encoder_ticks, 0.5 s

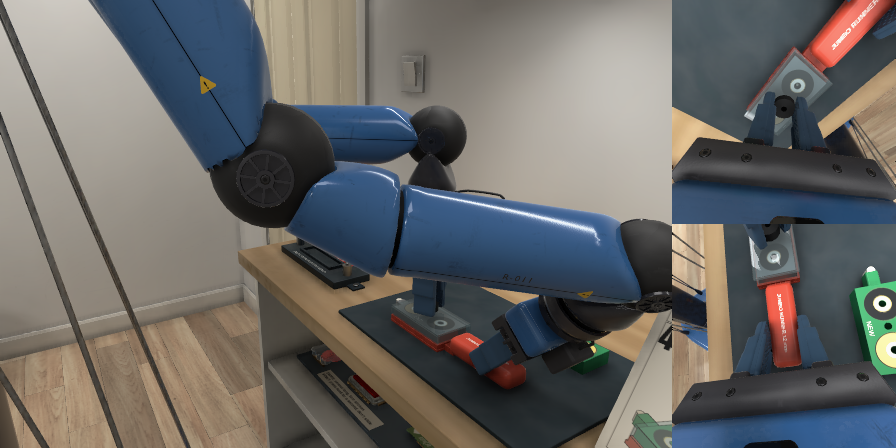R joints 22 20 60 37 -102 61, 493 -245 32, -9 67 -74, 99 12 -1, 33. L joints -40 29 61 0 -90 165, 479 -122 51, 0 0 -100, -82 -57 0, 23. Torso joints 810. Base. Camera 123 -668 364, 36 88 -30, 92 -38 -2
2303,2280,2728,2466,890,2747,33,1590,2373,2742,2047,1028,3927,23,810,0,0,2048

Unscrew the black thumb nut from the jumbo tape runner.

2302,2280,2728,2465,891,2746,0,1590,2373,2743,2047,1027,3951,34,810,0,0,2048
